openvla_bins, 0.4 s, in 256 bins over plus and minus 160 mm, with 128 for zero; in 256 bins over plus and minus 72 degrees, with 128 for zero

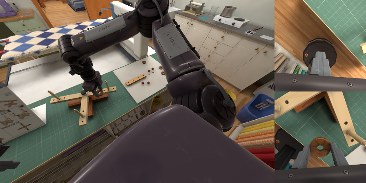R -234 2 556, 0 58 81, 12 -81 58, 45. L -420 246 308, -1 58 81, 27 -78 56, 0. Base. Head -44 54. Camera 658, 0 -58 -81

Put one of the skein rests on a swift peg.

64 155 85 127 129 128 81 128 128 128 128 128 128 0 128 128 128 128 128
